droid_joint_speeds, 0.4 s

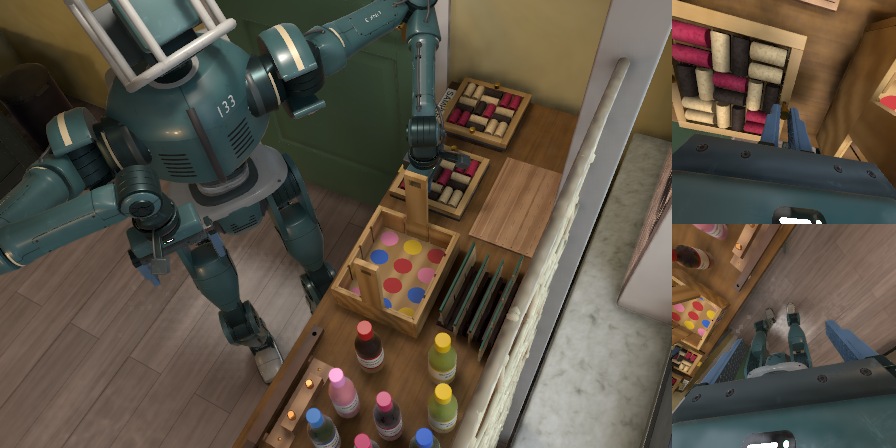R joints 115 39 -86 119 -63 97 -97, 333 -115 352, 0 0 -100, 0 -100 0, 110. L joints 92 107 -123 133 68 -70 65, 217 412 66, -3 1 -100, 58 -82 -2, 12. Torso joints 490. Base. Camera 968 6 1221, -55 13 -82, 42 90 -13

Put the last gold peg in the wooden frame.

[0.00, 0.00, 0.00, 0.00, 0.00, 0.00, 0.00, 0.00, -0.03, -0.03, -0.05, -0.03, -0.04, 0.07, 0.02, 1.00, 0.000, 0.000, 0.000, 0.000]
